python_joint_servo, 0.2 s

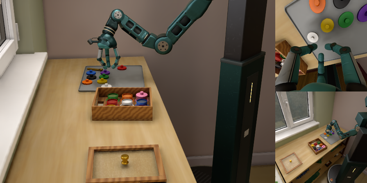R joints -34 31 96 32 -99 148, 431 320 105, -9 2 -100, -15 -99 0, 26, tips 0 -22 153, 18 10 152, -19 11 153. Torso joints 704. Base. Camera -879 1620 710, 61 -70 -37, -76 -65 0
arm.servo_j([-0.597, 0.547, 1.668, 0.554, -1.720, 2.584])
arm.gripper.move(0.026)
arm.move_thumb(0.000, -0.022, 0.153)
arm.move_index(0.018, 0.010, 0.152)
arm.move_middle(-0.019, 0.011, 0.153)
torso.move(0.704)
base.move(0.000, 0.000, 0.000)

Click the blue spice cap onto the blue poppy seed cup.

arm.servo_j([-0.533, 0.607, 1.557, 0.484, -1.636, 2.597])
arm.move_thumb(0.000, -0.021, 0.153)
arm.move_index(0.019, 0.010, 0.152)
